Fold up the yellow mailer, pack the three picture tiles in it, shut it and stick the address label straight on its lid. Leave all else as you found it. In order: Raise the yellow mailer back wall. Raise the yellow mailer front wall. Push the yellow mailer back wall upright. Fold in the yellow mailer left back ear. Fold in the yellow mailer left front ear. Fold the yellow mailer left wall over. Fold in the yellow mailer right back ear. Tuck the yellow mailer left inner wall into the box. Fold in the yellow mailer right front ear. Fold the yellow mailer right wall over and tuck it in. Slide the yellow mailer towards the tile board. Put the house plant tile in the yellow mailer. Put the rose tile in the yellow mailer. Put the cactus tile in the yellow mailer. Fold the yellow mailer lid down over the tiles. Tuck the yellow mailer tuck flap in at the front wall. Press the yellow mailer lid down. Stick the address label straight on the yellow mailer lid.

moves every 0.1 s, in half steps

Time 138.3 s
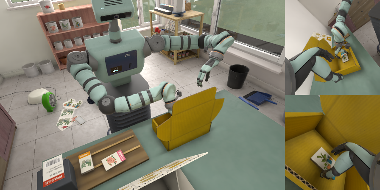C537 R531661395500600500541500409067t513500604i518578605m503581605e447624402 L564617424494600494572509569053t513493604i518428605m504428605e586599509

R492412505m500498500
R482418502t500501500i500499500m500497500
R457434489502498501500
R432452475505498504500
R412468466507498505500
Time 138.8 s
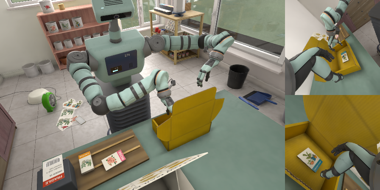C537 R520643391499600502542503409064t513501604i518578605m503578605e441618395 L564617424494600494572509569053t513493604i518428605m504428605e586599509

R404478461507496505500
R403488456507494505500
R405494452507494505500
R406500449509496505500
R407502445509496505500
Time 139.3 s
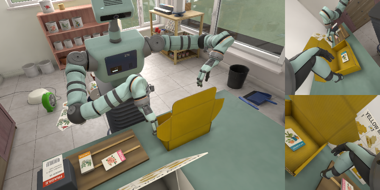C537 R494642378496599509546510412064t513501604i518577605m503578605e417620386 L564617424494600494572509569053t513493604i518428605m504428605e586599509

R408502443509494505500
R407504445509494505500
R407504445509494505500e421508505
R409504446509496505500e428510510
R414512449507496505500
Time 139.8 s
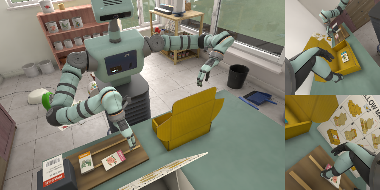C537 R471643364491598516550519415064t513501604i518577605m503578605e394621386 L564617424494600494572509569053t513493604i518428605m504428605e586599509

R418520455
R423530459502498501500
R433536467
R460522481
R487504495
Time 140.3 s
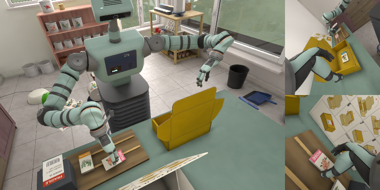C537 R453651354490598518552521417064t513501604i518577605m503578605e379625391 L563617424494600494572509569053t513493604i518428605m504428605e586599509

R497498501
hold
hold
hold
R499528502496502499500
R501556503492502497500e503546522
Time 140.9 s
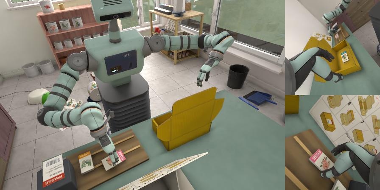C537 R453654354490598517551520416064t513501604i518577605m503578605e379627392 L564617424494600494572509569053t513493604i518428605m504428605e586599509

R499554502494502498500e503544522
R497540501
R499520502
hold
hold
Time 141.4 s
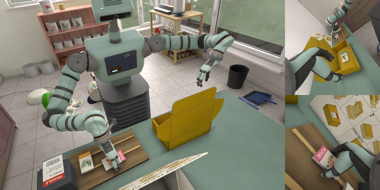C537 R453663354491599515550517415064t513501604i518577605m503577605e379633396 L563617424494600494572509569053t513493604i518428605m504428605e586599509

Rt499504500i500497500m500497500
Rt499507500i500495500m500495500
Rt500506500i500495500m500495500
Rt500506500i500494500m500495500
R497498503t500505500i500494500m500495500
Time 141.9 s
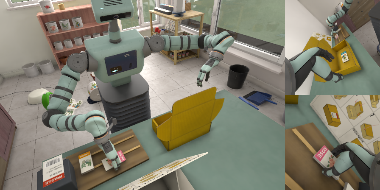C537 R453663354491599515550517415051t513508604i518572605m503572605e379634396 L564617424494600494572509569053t513493604i518428605m504428605e586599509

Rt500505500i500494500m500495500
Rt500506500i500496500m500499500
Rt501519498i499489499m500496499
Rt502530494i499482498m500492499
Rt503532492i499480497m500490498
Rt503532492i499478496m500488498
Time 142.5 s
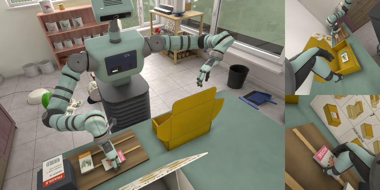C537 R453663354491598515550517415047t513511604i518570605m503571605e379633396 L564617424494600494572509569053t513493604i518428605m504428605e586599509

hold
Rm501487498
Rm501488498
hold
R499494502
R499468502
R501442504
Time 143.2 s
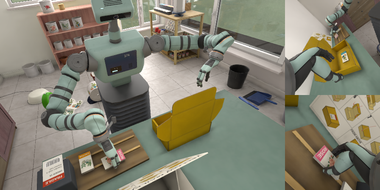C537 R453659354491598515550517415047t513511605i517570605m503570605e379632395 L564617423494600494572509569053t513493604i518428605m504428605e586599509

R517434519496502499500
R533436538492506497500
R549442552489508494500
R559448560488508493500e550488480
R568458559489508494500e564490481
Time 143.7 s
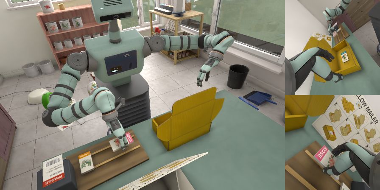C537 R466644366496600506545507411047t513511605i517570605m503570605e386626389 L564617424494600494572509569053t513493604i518428605m504428605e586599509

R576470555493506495500
R581482551497504497500
R588490545497502497500
R591494542497502497500e596498501
R589496543e597498508
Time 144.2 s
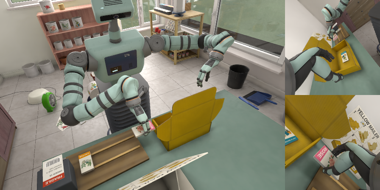C537 R488641378498600503543503410047t513511605i517570605m503570605e409622386 L564617424494600494572509569053t513493604i518428605m504428605e586599509

R589496543499502497500e594496515
R591496544
R591496544497502497500
R587498540
R582506536
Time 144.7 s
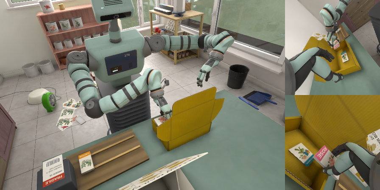C537 R514641389499600501541501409047t513511605i517570605m503570605e435619392 L564617424494600494572509569053t513493604i518428605m504428605e586599509

R575516534499500497500
R564528528
R552536521
R527522512
R505506504
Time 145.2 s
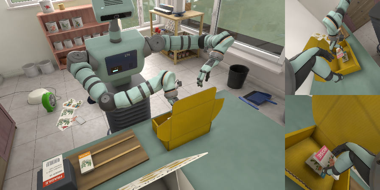C537 R530648396499600500541500409047t513511605i517570605m503570605e449619401 L564617424494600494572509569053t513493604i518428605m504428605e586599509

R498498499
hold
hold
R497526497t502532491i500478496
R498554493
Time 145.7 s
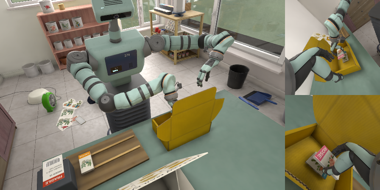C537 R531651395500600500541500409047t513511605i517570605m503570605e448620401 L564617424494600494572509569053t513493604i518428605m504428605e586599509

R498552493
R498542495
R498532499
R497524501t501525495i500484498m500491499
R497510501t500509499i500494500m500497500
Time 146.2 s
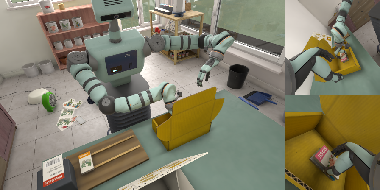C537 R531664394500600500541500409047t512511605i518570605m504571605e447625403 L564617424494600494572509569053t513493604i518428605m504428605e586599509

R497500501t500499500i500501500m500501500
Rt500499500m500501500
Rt500499500i500502500m500502500
Rt500499500i500502500m500502500
Rt501494500i500506500m500505500
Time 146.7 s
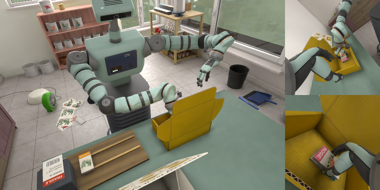C537 R531664394500600500541500409053t512507605i518573605m504573605e447625403 L564617424494600494572509569053t513493604i518428605m504428605e586599509

Rt501490500i500508500m500508500
Rt500493500i499505500m500505500
Rt500497500i499500500m500501500
Rt500501500
Ri500499500
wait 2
R495460502
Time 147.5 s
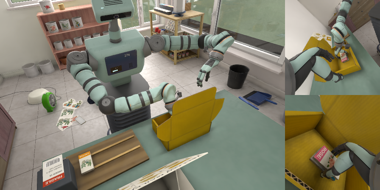C537 R531664394500600500541500409065t513501605i518578605m503578606e447625403 L564617424494600494572509569053t513493604i518428605m504428605e586599509

R493424506e507470488
R488418504498496499500
R478430501500490500500
R463448491500482500500
R447464483500474500500
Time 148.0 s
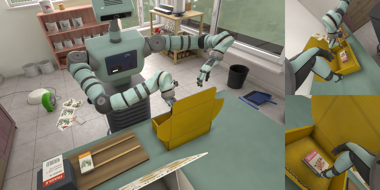C537 R526646393500600500548500412064t513501605i518578605m503578606e443619397 L564617424494600494572509569053t513493604i518428605m504428605e586599509

R437476479500468500500
R432482475500466500500
R430486475499466502500
R429488474501466503500
R427492473502466501500
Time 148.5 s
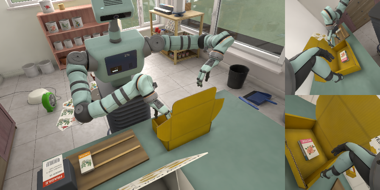C537 R508641387500600500573500432064t513501605i518578605m503578606e421621388 L564617424494600494572509569053t513493604i518428605m504428605e586599509

R423496472500464500500
R421498471500464500500
R421498471502466501500
R421498471502466501500
R421500471500464500500
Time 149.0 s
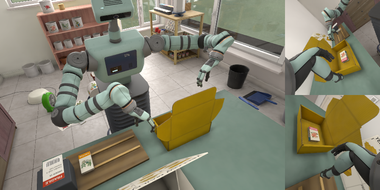C537 R487641379501600500592500460064t513501605i518578605m503578606e396623387 L564617424494600494572509569053t513493604i518428605m504428605e586599509

R421500471500464500500e426506516
R421500471500464500500e434504516
R422500469500464500500e441498517
R422500469499464502500e448494515
R421500471499464502500e454492515
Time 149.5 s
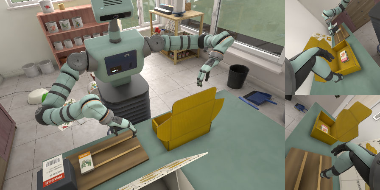C537 R466642370501600500600499494064t513501605i518578605m503578606e377623391 L564617424494600494572509569053t513493604i518428605m504428605e586599509

R421502471500464500500e461492513
R421500471500464500500e466490511
R421500471499464502500e474488507
R421500471499466502500e479486505
R423502472499468502500
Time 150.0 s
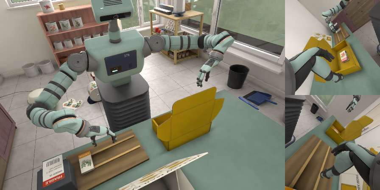C537 R444643362502600500596498528064t513501605i518578605m503578606e366620395 L563617424494600494572509569053t513493604i518428605m504428605e586599509

R425510473499474502500
R425520473499480502500
R427532473
R434536478
R460522487
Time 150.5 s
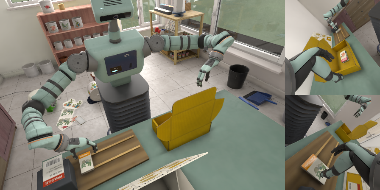C537 R424650354502600501591498542064t513501605i518578605m503578606e360619398 L563617424494600494572509569053t513493604i518428605m504428605e586599509

hold
R499498502499498502500
hold
hold
hold
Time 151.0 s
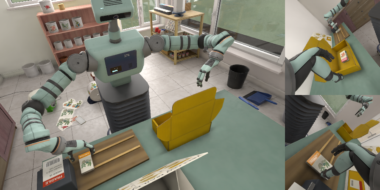C537 R422651353501600500591499542064t513501605i518578605m503578606e360619399 L563617424494600494572509569053t513493604i518428605m504428605e586599509

hold
R501496503
hold
hold
R499498502
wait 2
R501528503
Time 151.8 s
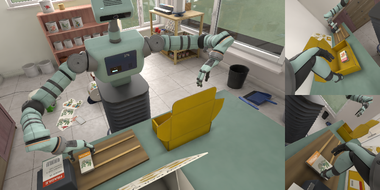C537 R422651354501600500591499542064t513501605i518578605m503578606e360619399 L563617424494600494572509569053t513493604i518428605m504428605e586599509

R501558503
R499554502
R499540502
R499520504
R499504504
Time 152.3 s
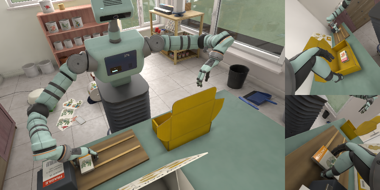C537 R423663354501600501591499542064t513501605i518578605m503578606e362626401 L563617423494600494572509569053t513493604i518428605m504428605e586599509

hold
Rt500502500i500497500m500498500
Rt500504500i500495500m500495500
hold
Rt500504500i500495500m500495500
Rt500504500i500495500m500495500
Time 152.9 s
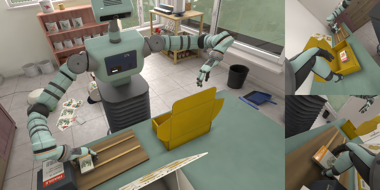C537 R423663354501600500591499542056t513504605i518572605m504573606e362626401 L563617424494600494572509569053t513493604i518428605m504428605e586599509

Rt500504500i500495500m500495500
Rt500504500i500495500m500495500
Rt500499500i501500500m500495500
Rt500511499i500494499m500497499
Rt501524497i500486498m500494498
Rt502534493i499480496m500491497
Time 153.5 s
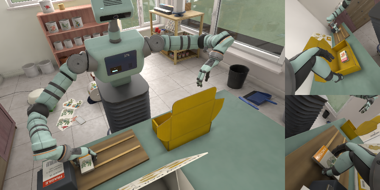C537 R423663354501600500591499542048t513507605i518568605m504568605e362626401 L563617424494600494572509569053t513493604i518428605m504428605e586599509

Rt502532493
Rt503533492i499478495m500487497
hold
hold
R501466503
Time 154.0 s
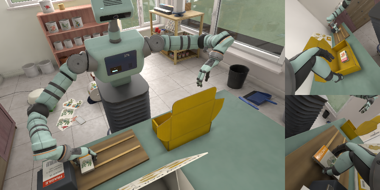C537 R423663354500600500591499542047t513509605i517568605m503568605e362626401 L563617424494600494572509569053t513493604i518428605m504428605e586599509

R505440504498502499500e500476489
R520440509500512500500e501482492
R538450514500522500500
R551462519500528500500
R561470520500534500500
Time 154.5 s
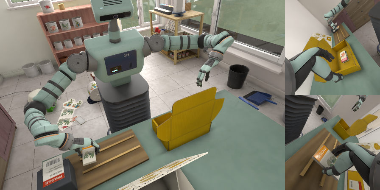C537 R431650356500600500596500529047t513509605i517568605m503568605e361621399 L563617424494600494572509569053t513493604i518428605m504428605e586599509

R565472521501536498500
R564472523501536498500
R564472523500536500500
R566472524498536499500e528502482
R569476527499536497500
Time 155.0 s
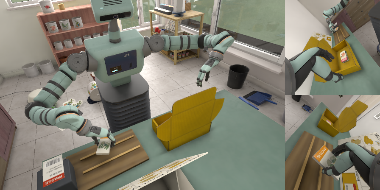C537 R449643362499600500600501494047t513509605i517568605m503568605e365621396 L563617424494600494572509569053t513493604i518428605m504428605e586599509

R573482529501536498500t501532492
R578488533501536498500
R581492536501536498500
R582496536500536500500e575508476
R584496537500536500500e585510478
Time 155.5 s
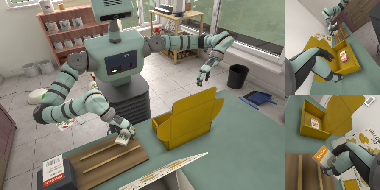C537 R471641371499600500592501460047t512509605i517568605m503568605e380620389 L564617424494600494572509569053t513493604i518428605m504428605e586599509

R584496539499538497500
R584496539499538497500
R584496537500536500500
R584496537500536500500
R582496538501538498500
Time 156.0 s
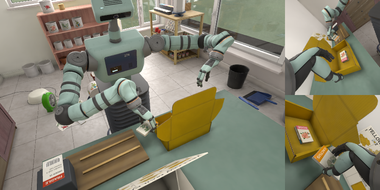C537 R495641381499600500572500431047t512509605i517568605m503568605e408619385 L564617424494600494572509569053t513493604i518428605m504428605e586599509

R582496538501538498500
R582496538500536500500e611490523
R580498538500534500500
R577506534501528498500
R572516530499522497500
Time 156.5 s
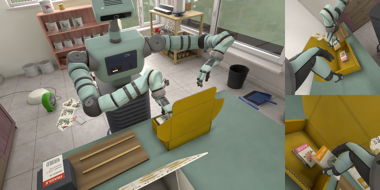C537 R516641390499600500548501412047t512509605i517568605m503568605e437615391 L564617424494600494572509569053t513493604i518428605m504428605e586599509

R564528528501512498500
R555534524501504498500
R529522513
R505506504
hold
